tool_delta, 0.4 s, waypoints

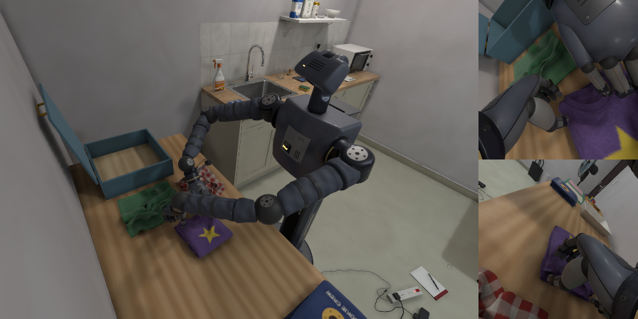R -82 840 688, 10 99 -12, 63 -16 -76, 41, tips 14 19 125, 21 75 125, 4 75 126, -13 76 122, -27 77 109. L -185 839 600, 10 99 -12, 63 -16 -76, 41, tips 15 -19 124, 21 -75 126, 4 -75 126, -13 -76 122, -27 -77 110. Base. Camera 1690, 5 62 78, 100 -9 0

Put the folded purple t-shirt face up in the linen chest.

R500494528500500500501t500500500i500500500m500500500r500500500l500500500 L501496528500500500499t500500500i500500500m500500500r500500500l500500500 B500500500
